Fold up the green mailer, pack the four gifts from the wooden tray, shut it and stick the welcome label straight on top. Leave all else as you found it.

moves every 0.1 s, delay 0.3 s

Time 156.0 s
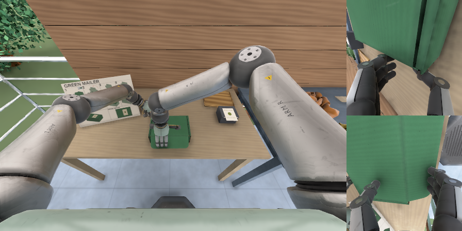C549 R484646337496598517501517401108t500435645i523559648m500561647r477562647e549535317 L476659388566575501425566500036t500528644i523474646m500474646r477474646e417569315 E500549

hold
R501500499501500500500
R501502495507500500500
R501504492513499500500
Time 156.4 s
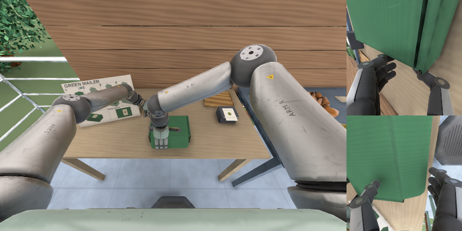C549 R484646334496598518501518402110t500435645i523562647m500562647r477563647e549534317 L476659388566575501425566500036t500528644i523474646m500474646r477474646e417569315 E500549

R501501496511499500500
R501495503505500500500
R501489509
R501485514
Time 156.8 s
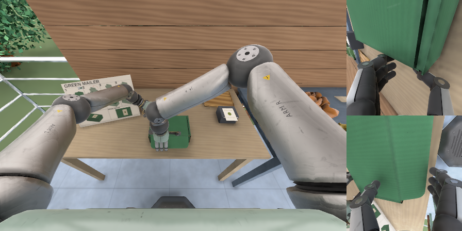C549 R484647333496596529502529404110t500435645i523562647m500563646r477563647e547534317 L476659388566575501425566500036t500528644i523474646m500474646r477474646e417569315 E500549

R501486518
R501488521498500500500 L501499498
R500492523495500500500
R500495524492500500500
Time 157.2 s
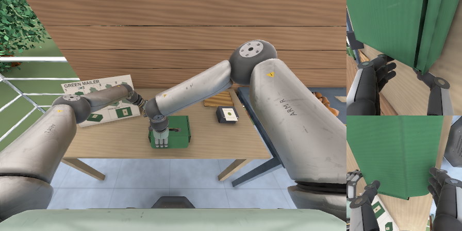C549 R484642338496595531501531405110t500435645i523562647m500563646r477563647e547532316 L476659388566575501425566500036t500528644i523474646m500474646r477474646e417569315 E500549

R501498523492500500500
R501497521495500501500
R500495517503500501500e496498499
R501493514513500500500
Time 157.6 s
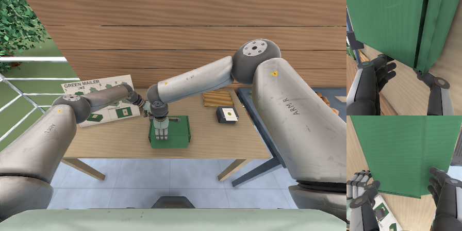C549 R484639348497597523501523403110t500435645i523562647m500563646r477563647e549532317 L476659388566575501425566500036t500528644i523474646m500474646r477474646e417569315 E500549

R501492510521500500500
R500492508525500501500
R500493506522500501500
R500495503516500500500
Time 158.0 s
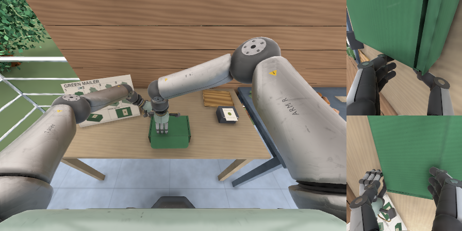C549 R484637356496595532501532405110t500435645i523562647m500563646r477563647e548530316 L476659387566575501425566500036t500528644i523474646m500474646r477474646e417569315 E500549

R501497500509500500500
R501498495502500500500
R502497486496500500500
R502495477493500500500
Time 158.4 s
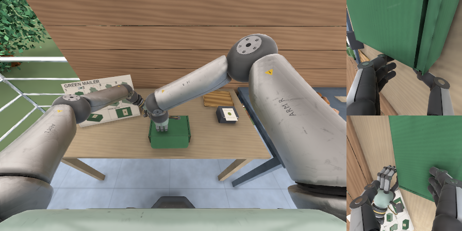C549 R483635359496582557501557418110t500435645i523562647m500563646r477563647e544529315 L476659388566575501425566500036t500528644i523474646m500474646r477474646e417569315 E500549

R501491472490500500500
R501487469489500500500e507489498
R502484467489500500500e507487497
R502484467488500499500e508488497
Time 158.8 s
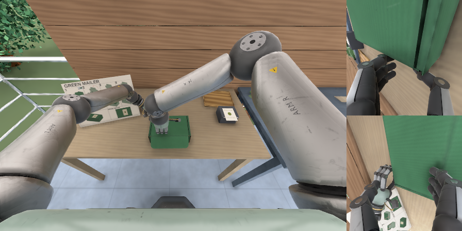C549 R483634352496585552501552415110t500435645i523562647m500563646r477563647e545527315 L476659388566575501425566500036t500528644i523474646m500474646r477474646e417569315 E500549

R501482474484501500500
R501481483480500500500
R502481497476500499500
R501483508473500499500
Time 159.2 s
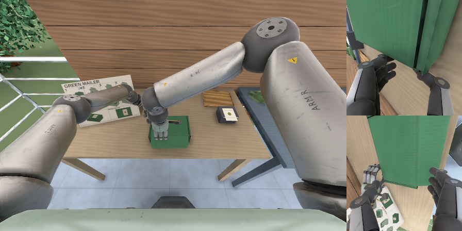C549 R484627338496593536501536407110t500435645i523562647m500563646r477563647e549522314 L476659388566575501425566500036t500528644i523474646m500474646r477474646e417569315 E500549

R500491518473500500500
R501500525475500500500
R501510527479501500500e457518499
R500515525483501499500
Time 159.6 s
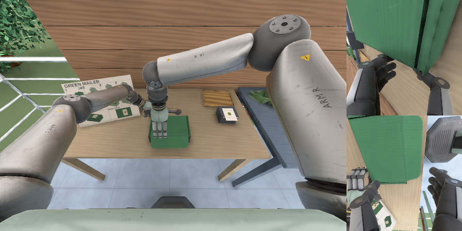C549 R484621337497600505501505400110t500435645i523562647m500563646r477563647e553521314 L476659388566575501425566500036t500528644i523474646m500474646r477474646e417569315 E500549

R500512520488500500500
R499504510
hold
hold
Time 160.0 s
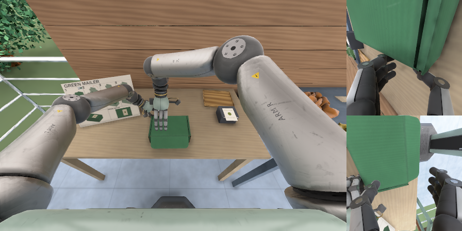C549 R484624347498596472501472404110t500435645i523562647m500563646r477563647e536529313 L476659387566575501425566500036t500528644i523474646m500474646r477474646e417569315 E500549

hold
hold
hold
hold
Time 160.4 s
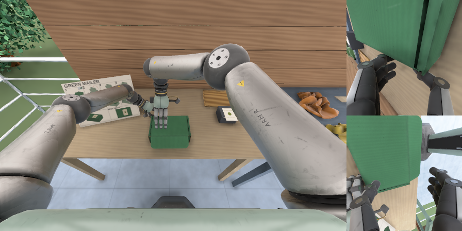C549 R484625351497595468501468405110t500435645i523562647m500563646r477563647e531533313 L476659388566575501425566500036t500528644i523474646m500474646r477474646e417569315 E500549

R501500497
hold
hold
hold
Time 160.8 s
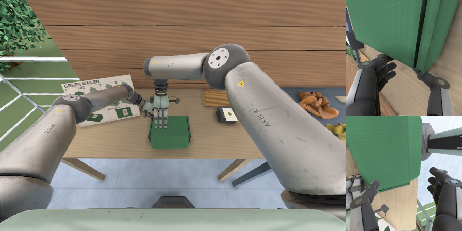C549 R484625350497595468501468405110t500435645i523562647m500563646r477563647e531533312 L476659388566575501425566500036t500528644i523474646m500474646r477474646e417569315 E500549

R503509488506500500500
R503518477513500500500
R502520472517499500500
R501522469519499501500
R499524468520500501500
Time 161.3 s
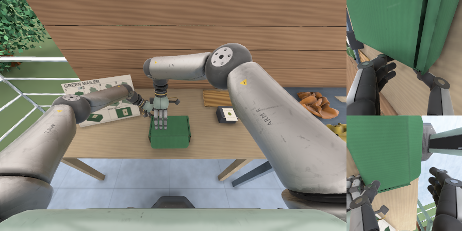C549 R484627349497596472501472404110t500435645i523562647m500563646r477563647e536532314 L476659388566575501425566500036t500528644i523474646m500474646r477474646e417569315 E500549

R499524472521500501500
R500524479520500501500
R501522487519500501500
R501518495517500500500
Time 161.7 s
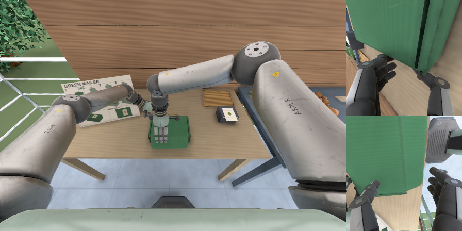C549 R484638337497600499501499400110t500435645i523562647m500563646r477563647e550533317 L476659388566575501425566500036t500528644i523474646m500474646r477474646e416569315 E500549

R501512501513499500500
R501506504510499500500
R501499507508500501500
R501493508
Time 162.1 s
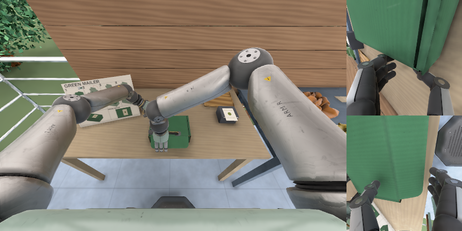C549 R484647332497596527501527404110t500435645i523562647m500563646r477563647e547537317 L476659388566575501425566500036t500528644i523474646m500474646r477474646e417569315 E500549

R501486509
R501482512498500500500i500499500 Li500500501
R501482516496500499500
R501484521494500499500m500497501r500497500
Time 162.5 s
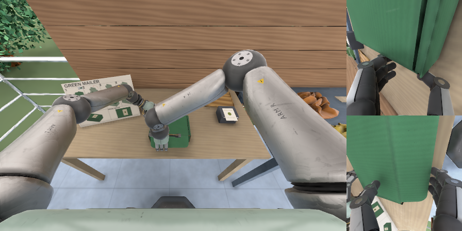C549 R484648334496593537501538407110t500435645i523563647m500563646r477563647e545537317 L476659388566575501425566500036t500528644i523474646m500474646r477474646e417569315 E500549

R501489524493500500500i500496501
R501493526492500500500i500495501m500496502e502499500
R501496527491500500500r500496501
R501497525494500500500t500501500i500494501m500495502
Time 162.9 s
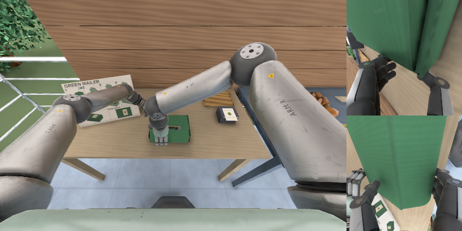C549 R483641341496595532502532405113t500435645i523566646m500565646r477565646e548533317 L476659388566575501425566499036t500528644i523474647m500474646r477474646e417569315 E500549

R501496522501500500500
R501493518510500500500i500495501m500495501r500497501
R501491514520500501500
R501492510525500501500
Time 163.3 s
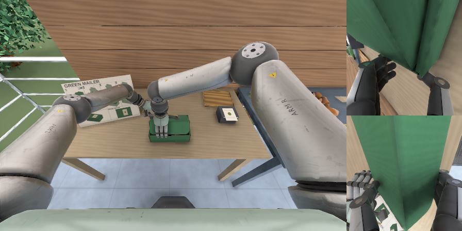C549 R483639350496598521502521402113t500434645i523565646m500565646r477564646e549533317 L476659388566575501425566499036t500528644i523474647m500474646r477474646e417569315 E500549

R501493507524500501500
R500494505518500501500i500498501
Ri500499501r500500501
R500498496
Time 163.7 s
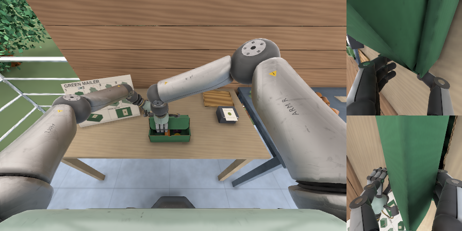C549 R483636358496590544502544410109t500435645i523561646m500562647r477561647e548531316 L476659388566575501425566499036t500528644i523474647m500474646r477474646e417569315 E500549

R501497485497500500500i500499501m500499500
R501494476492500500500i500500501e504493499
R502490471489500500500r500501500e506489498
R502486468488500500500r500501499
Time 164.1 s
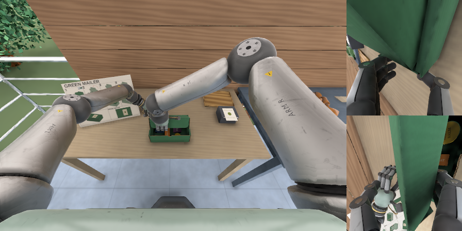C549 R483635359496582558501558418108t500436645i523562647m500561647r477562647e545530316 L476659388566575501425566499036t500528644i523474647m500474646r477474646e417569315 E500549

R502485465488500499500m500501500
R502483467487500499500i500501499m500502500
R501481473483500500500
R501480485479501500500
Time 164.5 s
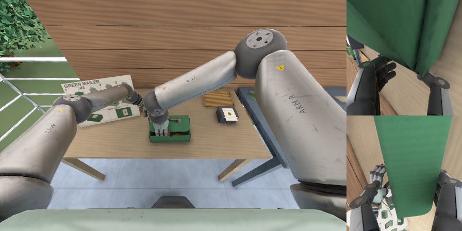C549 R483631347495589546502546411107t500436645i523562648m500561647r477562647e548526315 L476659388566575500425566500036t500528644i523474647m500474646r477474646e417569315 E500549

R502480498474501499500 Li500500499
R501485510471500499500
R500494520471500499500e478510501
R500503525475500500500e461512499
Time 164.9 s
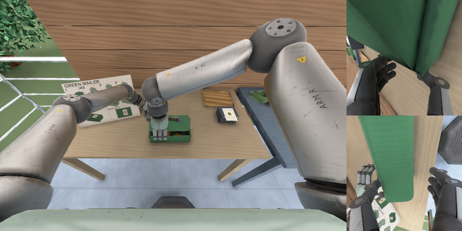C549 R484624337496597524501524403109t500436645i523563647m500563647r477563647e553522314 L476659388566575501425566500036t500528644i523474647m500474646r477474646e417569315 E500549

R499510526481500500500e453516496
R501515525485500500500e446524493
R501510518491500500500 Li500500501
R500502508497500501500
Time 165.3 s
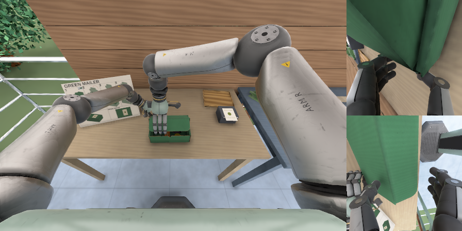C549 R484621343497599483501483401109t500436645i523563647m500563647r477563647e545525314 L476660388566575500425566500036t500528644i523474646m500474646r477474646e417569315 E500549

R501499500
hold
hold
hold
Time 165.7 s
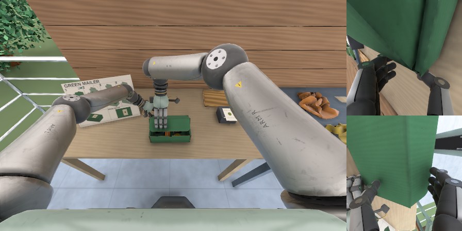C550 R483625351498595468502468405109t500436645i523563647m500563647r477563647e530532312 L476660387566575501425566500036t500528644i523473646m500474646r477474646e417569315 E500549

R501498498501500500500t500502500i500498500m500499500r500498500
R502496498502500500500t500506500i500495500m500496500r500494500
R503496498503500500500t500509500i500492500m500493500r500491500
R503496498t500510500i500490500m500490500r500490500
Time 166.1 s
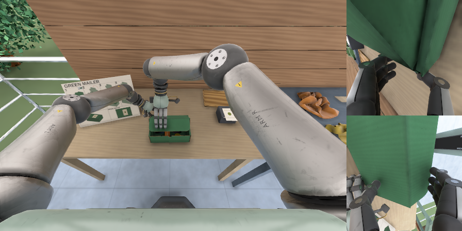C549 R483625351497595468502468405109t500436645i523563647m500563647r477563647e530532312 L476659388566575501425566500036t500528644i523474647m500474646r477474646e417569315 E500549

R503497498502501500500i500495500m500491500r500495500
R502498499502501500500i500495500m500496500r500496500
R502502501502500500500t500499500m500498500 Li500500499
R502506503504500500500t500499500
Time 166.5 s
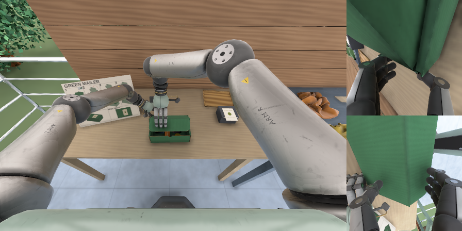C549 R484624351497596471502471404095t500443645i523555647m500556647r477555647e532530313 L476659388566575501425566500036t500528644i523474647m500474646r477474646e417569315 E500549

R502511502507500500500t500500499i500500499m500501500
R502514501509500500500t500505500i500497500m500497500r500496500
R501516502510500501500m500497500
R501516503510500501500t500505501i500495501m500495500r500495501
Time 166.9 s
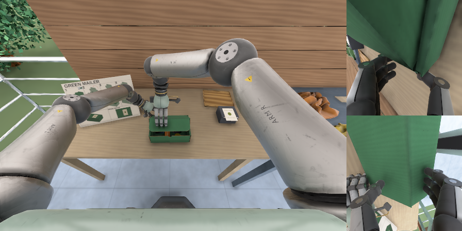C549 R484625352497597474501474403088t500446645i523551647m500552647r477551647e534530313 L476659388566575501425566500036t500528644i523474646m500474646r477474646e417569315 E500549

R501516503509500501500t500499500i500499500m500499500r500499500
R501516501509500500500t500499500m500499500 Li500500501
R501514498511500500500i500499500
R501512494513500500500
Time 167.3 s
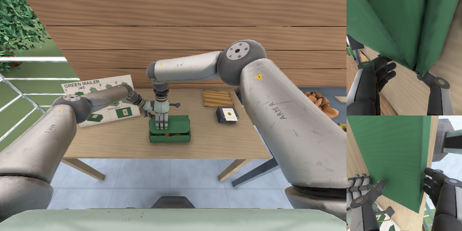C549 R484632354497599488501489401084t500449645i523551646m500551647r477551646e540532315 L476659388566575501425566500036t500528644i523474646m500474646r477474646e417569315 E500549

R501510492514500500500i500497501m500497500
R501509492513500501500m500496500r500497501
R501505495508500501500i500496501r500496501
Rm500496500
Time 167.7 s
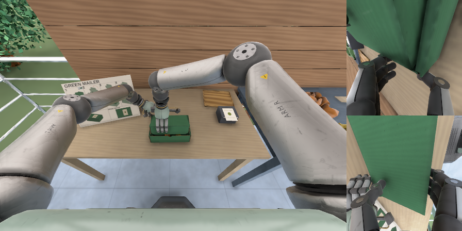C549 R484638353497600504501504400087t500448645i523553646m500553647r477553646e545533316 L476659388566575501425566500036t500528644i523474647m500474646r477474646e417569315 E500549

Rm500496500
Ri500496500
Rt500497499i500499500m500499500r500499500
R501499498t500493500i500503501m500503501r500504501
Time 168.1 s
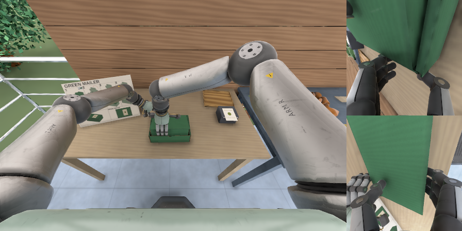C549 R484641351496599515501515401085t500449645i523552647m500552646r477551647e547532317 L476659388566575501425566500036t500528644i523474647m500474646r477474646e417569315 E500549

R501499496t500490500i500508501m500508501r500509501
R501500494500500500500t500491500i500510500m500510500r500510500
R501501493499500500500i500506499m500507500r500506499
R501502493497500500500m500503500r500502499
R502502494496500500500
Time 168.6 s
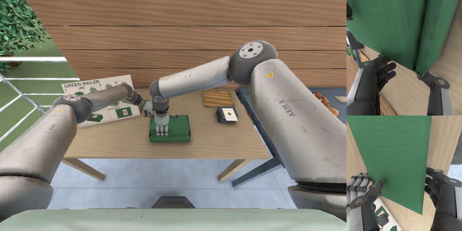C549 R484641351496599516501516401094t500443645i523555647m500555647r477556647e548532317 L476659388566575500425566500036t500528644i523474647m500474646r477474646e417569315 E500549

R501503494496500500500
R501504495496500500500
R501507495497500500500 Li500500499
R501509495497500500500
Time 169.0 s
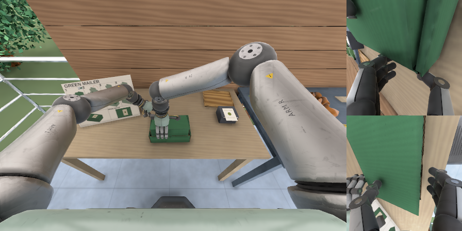C549 R484642348496599513501513401105t500438645i523561647m500561647r477561647e548533317 L476659388566575500425566500036t500528644i523474647m500474646r477474646e417569315 E500549

R501509496497500500500
R501508497497500500500t500503501
R501508496497500500500
R501507496497500500500t500504501
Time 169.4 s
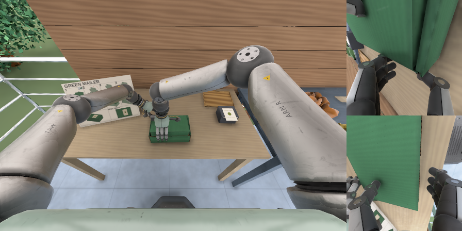C549 R484644347496600508501508400108t500435644i523561647m500561647r477561647e547535317 L476659388566575501425566500036t500528644i523474646m500474646r477474646e417569315 E500549

R501506497
Rt500506501 Li500501500
Li500501501
Rt500507502
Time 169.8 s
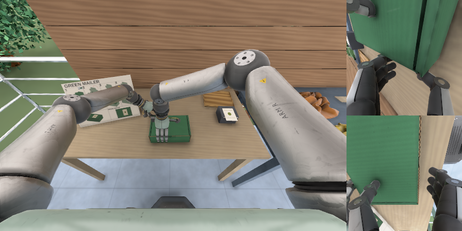C549 R484647346496600505501505400109t500434644i523561647m500561647r477561647e547537318 L476659388566575501425566500036t500528644i523474646m500474646r477474646e417569315 E500549

Li500500501
Rt500508502
hold
R502504497t500509502
R502506497
Rt500510502
Li500501499
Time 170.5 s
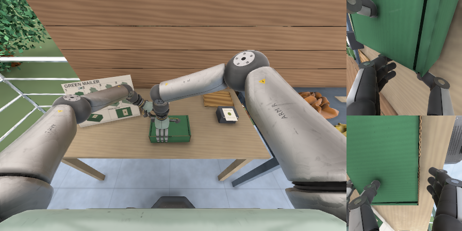C549 R484647346496600506501506400109t500435644i523561647m500561647r477561647e547537318 L476659388566575501425566500036t500528644i523474647m500474646r477474646e417569315 E500549

Rt500511502
hold
R502503496t500508501i500498500r500498500 L500498500t500502500i500497500m500497500r500498500
R504492496i500494500m500496500r500495500 L494495507500499500500t500506500i500493500m500494500r500494500
R508479497498500500500t500511501i500491500m500492500r500492500 L487490515t500509500i500489500m500491500r500491500
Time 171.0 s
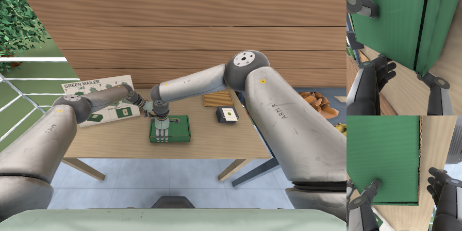C549 R484648347496600507501507400108t500435644i523561647m500561647r477561647e547538318 L476659388566575501425566500036t500528644i523474647m500474646r477474646e417569315 E500549

R519476500502500500500t500510500i500489500m500490500r500490500 L480479514t500511500i500489500m500489500r500489500
R532483501506500499500t500508500i500489500m500489500r500489500 L475469508t500512500i500489500m500488500r500488500
R544492502510501499500t500506500i500489500m500489500r500488500e536486498 L471466502502502501500t500512500i500489500m500488500r500488500
R552498502513501500500t500505500i500489500m500489500r500488500e543488496 L472467498504506501500t500513500i500488500m500488500r500488500
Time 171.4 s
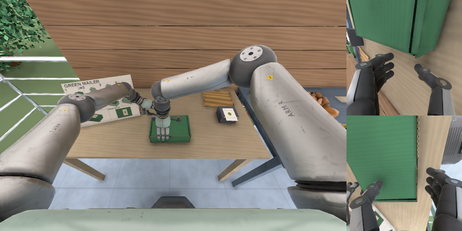C550 R486642346496600507501507400095t500443645i523554646m500556647r477555647e549535317 L472657392566575501425566499048t500534645i523467646m500468646r477468646e421569316 E500549

R555501502513501500500t500506500i500488500m500489500r500488500e546491494 L480474494507512502500t500510500i500491500m500491500r500491500
R557502503513501499500t500508500i500488500m500489500r500488500 L488481493511518503500t500507500i500494500r500494500
R555501504513501499500t500509500i500488500m500488500r500488500e549503491 L494487491513522504500
R555502503514501499500t500509500i500488500m500488500r500488500e555514489 L496489490514524504500
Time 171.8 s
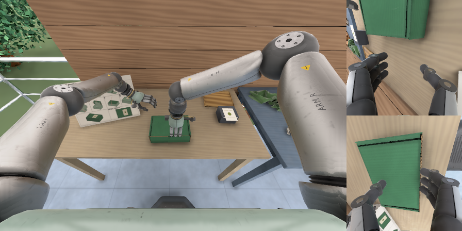C549 R503640347497598520500520402078t500449645i523543646m500545647r477543647e565528316 L461645394565576501424565504072t500545645i523455647m500455647r477455647e415560316 E500549

R556502502514501499500t500509500i500488500m500488500r500488500e563524484 L497490490515525504500m500499500
R556502502514501499500t500510500i500494500m500488500r500493500e565532478 L497490489516526504500
R556503503514501499500t500511500i500495500m500494500r500495500e565533469 L497490489516525504500
R555503503514500499500t500512500i500496500m500495500r500496500e564533460 L496490489515525504500e501486499
